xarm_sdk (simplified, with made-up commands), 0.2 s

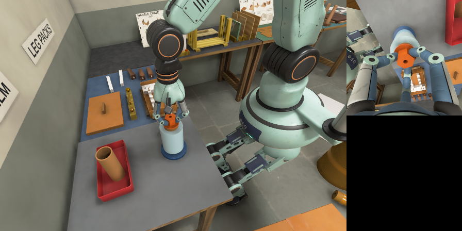R 382 7 181, 1 0 -100, 68 -73 1, 28, tips 0 -21 145, 26 5 146, -10 15 144. Base. Camera 467 388 578, -17 -69 -71, -95 30 -7
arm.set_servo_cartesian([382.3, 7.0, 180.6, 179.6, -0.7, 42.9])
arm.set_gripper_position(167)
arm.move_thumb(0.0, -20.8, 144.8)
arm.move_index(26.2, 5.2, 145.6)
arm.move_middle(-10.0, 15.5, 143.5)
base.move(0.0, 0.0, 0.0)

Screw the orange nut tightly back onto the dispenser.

arm.set_servo_cartesian([383.1, 6.8, 172.6, 179.6, 0.1, 41.7])
arm.set_gripper_position(75)
arm.move_thumb(0.0, 8.3, 127.4)
arm.move_index(-17.2, -10.3, 116.8)
arm.move_middle(17.3, -10.0, 117.1)
base.move(0.0, -0.1, 0.0)
